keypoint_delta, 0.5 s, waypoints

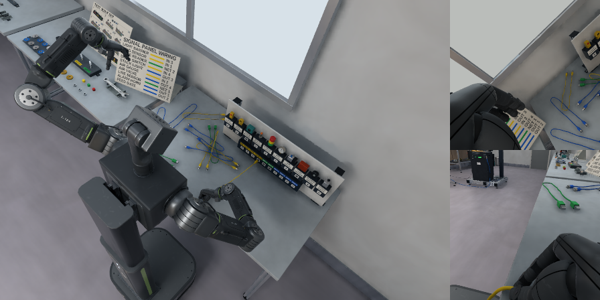R 44 1379 688, -44 81 -39, -67 0 74, 0, tips 15 34 105, 14 42 105, 5 38 52, -8 35 48, -18 34 43. L -345 803 1016, 0 100 0, -66 0 -75, 81, tips 13 10 103, 18 -89 104, 3 -90 105, -11 -90 102, -24 -88 86. Base. Camera 1390, 10 79 60, 99 -13 0

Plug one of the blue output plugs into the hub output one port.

R505494500499499500495499508t501519492i504481491m500500500r500501499l500500500 L500500500500500500500500500
